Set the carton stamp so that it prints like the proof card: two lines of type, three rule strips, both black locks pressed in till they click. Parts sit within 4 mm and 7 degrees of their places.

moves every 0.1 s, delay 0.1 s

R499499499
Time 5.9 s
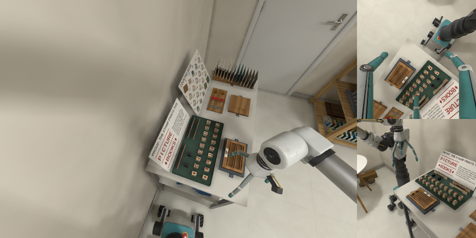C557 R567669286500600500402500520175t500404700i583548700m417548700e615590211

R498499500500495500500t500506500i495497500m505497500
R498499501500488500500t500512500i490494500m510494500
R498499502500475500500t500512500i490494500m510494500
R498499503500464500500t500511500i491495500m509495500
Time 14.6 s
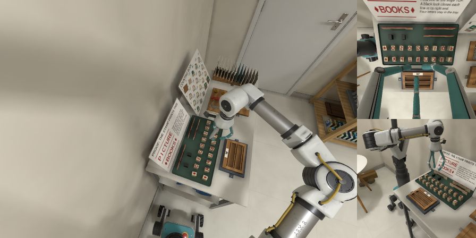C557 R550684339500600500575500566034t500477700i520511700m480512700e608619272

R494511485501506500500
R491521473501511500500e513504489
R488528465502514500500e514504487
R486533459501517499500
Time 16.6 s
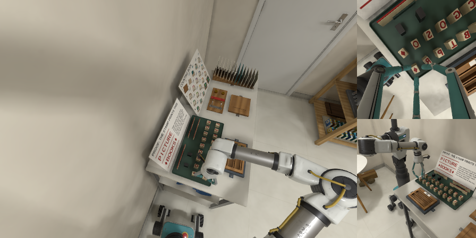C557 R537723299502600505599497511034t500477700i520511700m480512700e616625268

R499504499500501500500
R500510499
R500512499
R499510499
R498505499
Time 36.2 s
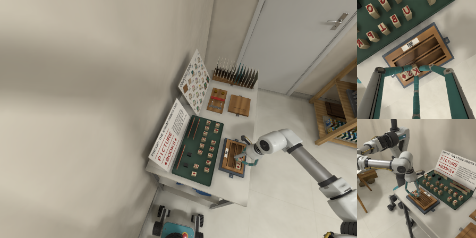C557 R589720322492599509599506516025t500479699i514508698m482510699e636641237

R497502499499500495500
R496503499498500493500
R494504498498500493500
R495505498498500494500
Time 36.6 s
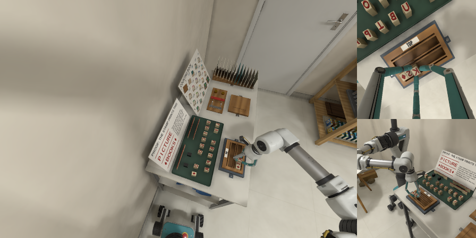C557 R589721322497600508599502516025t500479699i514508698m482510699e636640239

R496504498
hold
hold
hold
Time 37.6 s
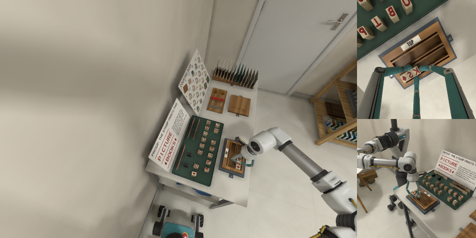C557 R588723321502600506599497516027t500478699i514508698m482511699e634639242

R499488499t500501500
R496481500
R486480503500501499500i503502500m499501500
R474483507i503502501e489487519
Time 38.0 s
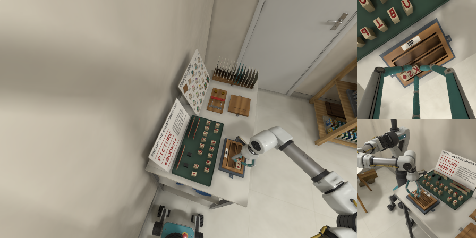C557 R588720321502600506599497516029t500478699i516509698m481510699e634638242

R459491511500502500500t500499500i503502501e484485529
R449497513500503500500i502501501
R442501514500504500500
R440502516500504500500
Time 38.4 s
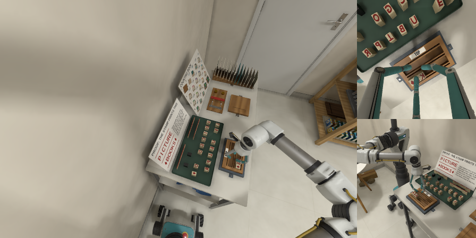C557 R577717325502600506599497514033t500477699i519511699m480511699e629633251

R440502516500504500500
R440502516500504501500t500500501e467492543
R440502515500504501500
R442502515
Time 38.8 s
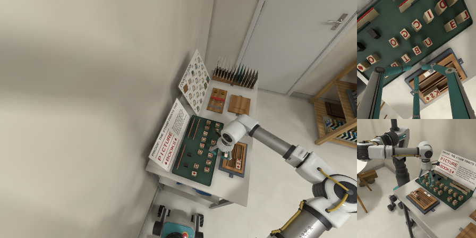C557 R556718330503600506600496509033t500477699i520511700m480511699e619630267

R446503513500503500500
R453505512500503500500
R467508508
R481511504
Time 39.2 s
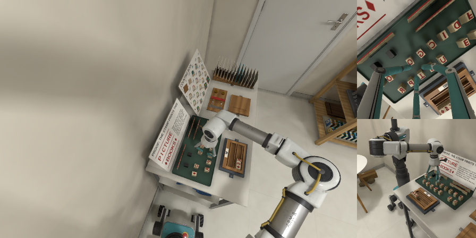C557 R538719335503600505600496505033t500477700i520511700m480511699e606628280

R493509500
hold
hold
R499499499
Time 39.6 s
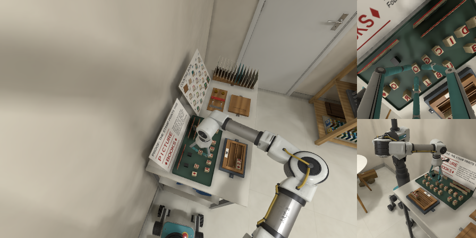C557 R534723336503600505600497504033t500477700i520511700m480511699e603630283

hold
R499500500
R499505500501498500500
R499510501501496500500
R499512500
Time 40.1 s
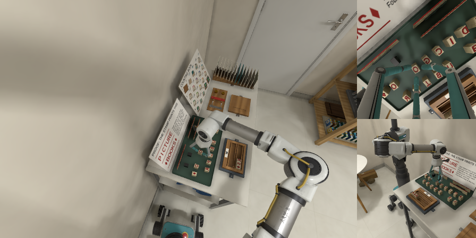C557 R534723336503600505600497505033t500477700i520511700m480511699e603630283

R499510500500498500500
R499505499500499500500
hold
hold
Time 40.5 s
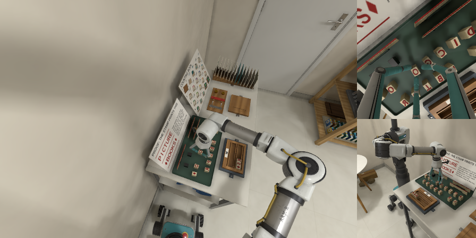C557 R534727336503600506600497508033t500477700i520511700m480511699e603632283

hold
Rt500507500i495497500m505498500
Rt500512500i490494500m510495500
Rt500504499i496497499m504498499
Rt500502498i498499499m504495498
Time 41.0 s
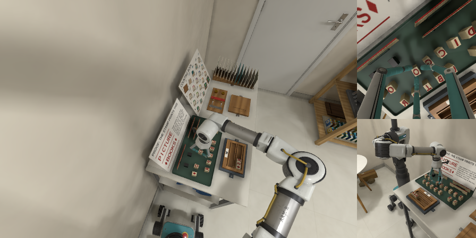C557 R534727336502600506600497508025t500482701i515509700m482512700e603632283

Ri500501498m503494497
Ri500500499
R499493499
R499483499e501491496
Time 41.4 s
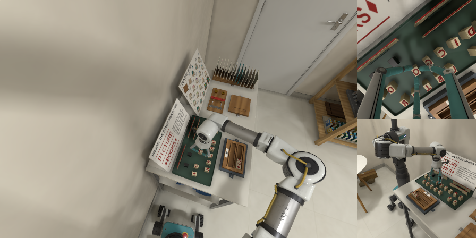C557 R534727336502600506600497508024t500480699i513508698m483511699e603632283

R502471499
R506461498
R519463496500499501500
R537475493501498502500
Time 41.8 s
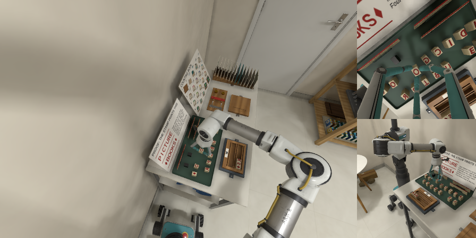C557 R535719336502600506600497508024t500480699i513508698m483511699e604628281

R554488490501497502500
R564496489501497502500e545511455
R566498489501497502500e543512453
R567499488501497503500e539515451
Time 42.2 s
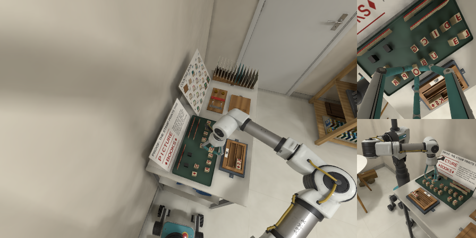C557 R550713334500600507599500511024t500480699i513508698m483511699e616629269

R566499488501497503500e537516450
R567499488501497502500
R563501489502497502500
R559503490
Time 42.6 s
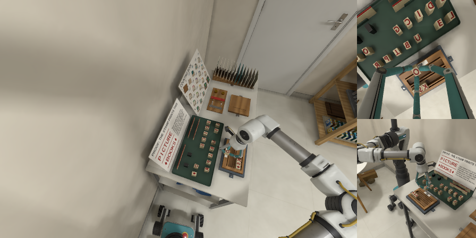C557 R573713330495600509599503515024t500480699i513508698m483511699e629634252

R545508492501498501500
R527514495
R510515498
R502510499
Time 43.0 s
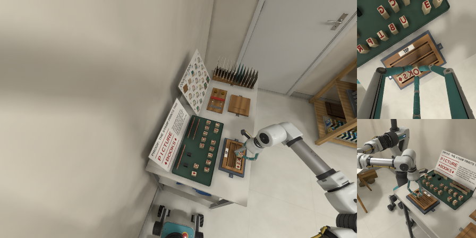C557 R590716328493599510598505517024t500480699i513508698m483511699e635640241

hold
Rm503494499
hold
hold
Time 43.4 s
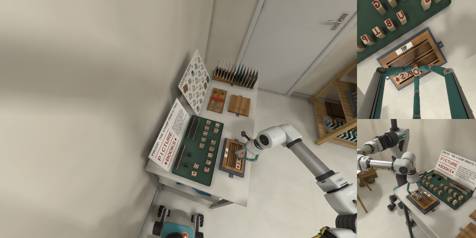C557 R591719328493599510598505518024t500480699i513508698m482511699e635641241

R497500498500499501500
R496501496500498501500
R496503496
R498503497
